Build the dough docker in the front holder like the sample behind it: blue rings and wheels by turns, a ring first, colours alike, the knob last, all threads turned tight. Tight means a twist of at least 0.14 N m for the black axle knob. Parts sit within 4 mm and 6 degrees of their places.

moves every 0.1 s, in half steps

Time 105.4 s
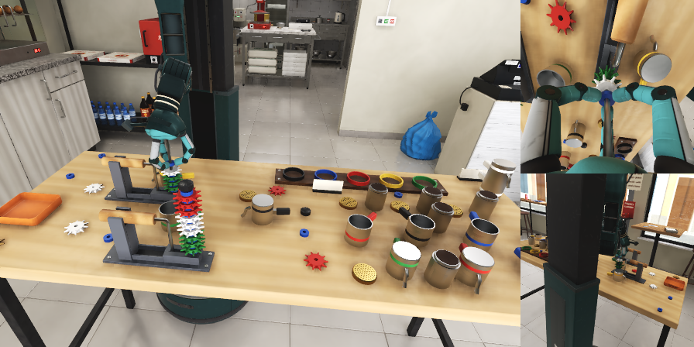C531 R441602429500600500537500593018t500482635i515509636m485508636e432561508

Rt500503499i496496498m504497498
Rt500501499i499499499m501499499
Rt500499500i501500500m499500500
R500498500t500498500
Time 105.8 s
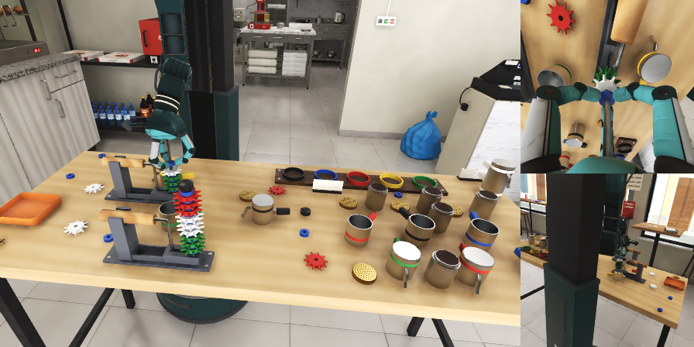C531 R441602429500600500538500593021t500481636i516509636m484509636e432561508

R500494500t500498500i502501500m499501500
R500480500t500497500m498501500
R500462500t500495500i506503500m494504500
R500436500t500489502i510506500m489506500
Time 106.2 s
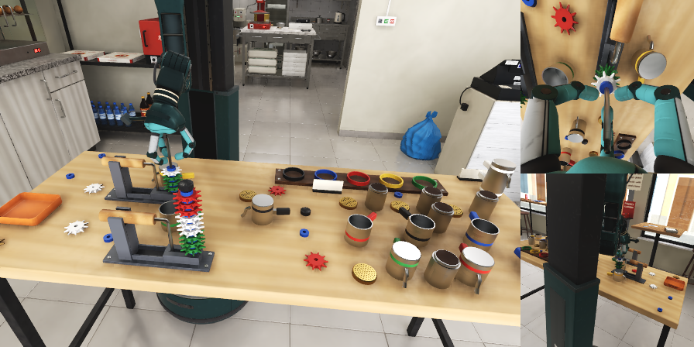C531 R441597430500600500538500593029t500476636i519511636m481511636e433561507

R500414500t500490502i511506502m489506502
R500406500
R498410498
R486428490500502502500t500499500
